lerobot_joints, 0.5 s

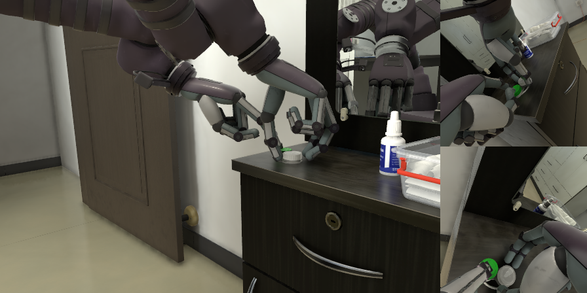R joints 35 31 31 100 -89 50 95, 676 -431 640, 3 1 -100, 65 -76 1, 34, tips 15 17 139, 24 66 141, 6 66 140, -9 32 70, -22 32 62. L joints -44 74 -20 41 47 38 -57, 679 -320 624, 10 -25 -96, -38 88 -27, 0, tips 35 -89 105, 29 -119 139, 5 -31 67, -9 -29 61, -21 -31 56. Torso joints 180. Camera 92 -680 789, 81 54 -21, 55 -84 -4
{"right_j1.pos": 35.3, "right_j2.pos": 30.8, "right_j3.pos": 31.0, "right_j4.pos": 100.2, "right_j5.pos": -89.1, "right_j6.pos": 49.6, "right_j7.pos": 95.4, "right_grip.pos": 30, "right_thumb_x.pos": 14.9, "right_thumb_y.pos": 17.4, "right_thumb_z.pos": 139.5, "right_index_x.pos": 23.9, "right_index_y.pos": 66.4, "right_index_z.pos": 140.8, "right_middle_x.pos": 6.3, "right_middle_y.pos": 66.4, "right_middle_z.pos": 140.2, "right_ring_x.pos": -8.8, "right_ring_y.pos": 31.8, "right_ring_z.pos": 70.1, "right_little_x.pos": -22.1, "right_little_y.pos": 31.5, "right_little_z.pos": 62.1, "left_j1.pos": -43.7, "left_j2.pos": 74.2, "left_j3.pos": -20.3, "left_j4.pos": 41.3, "left_j5.pos": 47.3, "left_j6.pos": 38.2, "left_j7.pos": -57.4, "left_grip.pos": 0, "left_thumb_x.pos": 34.9, "left_thumb_y.pos": -88.6, "left_thumb_z.pos": 105.3, "left_index_x.pos": 29.0, "left_index_y.pos": -118.9, "left_index_z.pos": 139.4, "left_middle_x.pos": 5.4, "left_middle_y.pos": -31.3, "left_middle_z.pos": 67.3, "left_ring_x.pos": -9.1, "left_ring_y.pos": -29.1, "left_ring_z.pos": 61.1, "left_little_x.pos": -21.1, "left_little_y.pos": -30.9, "left_little_z.pos": 55.8, "t1.pos": 180.3}

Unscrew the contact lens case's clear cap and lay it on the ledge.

{"right_j1.pos": 28.8, "right_j2.pos": 35.4, "right_j3.pos": 29.4, "right_j4.pos": 93.9, "right_j5.pos": -85.0, "right_j6.pos": 66.8, "right_j7.pos": 110.9, "right_grip.pos": 29, "right_thumb_x.pos": 14.8, "right_thumb_y.pos": 17.6, "right_thumb_z.pos": 139.5, "right_index_x.pos": 23.8, "right_index_y.pos": 66.7, "right_index_z.pos": 140.9, "right_middle_x.pos": 6.3, "right_middle_y.pos": 66.2, "right_middle_z.pos": 140.1, "right_ring_x.pos": -8.7, "right_ring_y.pos": 32.7, "right_ring_z.pos": 69.7, "right_little_x.pos": -21.7, "right_little_y.pos": 31.8, "right_little_z.pos": 62.0, "left_j1.pos": -44.7, "left_j2.pos": 77.1, "left_j3.pos": -23.1, "left_j4.pos": 38.8, "left_j5.pos": 44.0, "left_j6.pos": 41.0, "left_j7.pos": -52.6, "left_grip.pos": 0, "left_thumb_x.pos": 34.9, "left_thumb_y.pos": -88.5, "left_thumb_z.pos": 105.3, "left_index_x.pos": 25.6, "left_index_y.pos": -86.8, "left_index_z.pos": 146.3, "left_middle_x.pos": 5.4, "left_middle_y.pos": -31.3, "left_middle_z.pos": 67.2, "left_ring_x.pos": -9.2, "left_ring_y.pos": -29.1, "left_ring_z.pos": 61.0, "left_little_x.pos": -21.1, "left_little_y.pos": -30.9, "left_little_z.pos": 55.8, "t1.pos": 179.4}
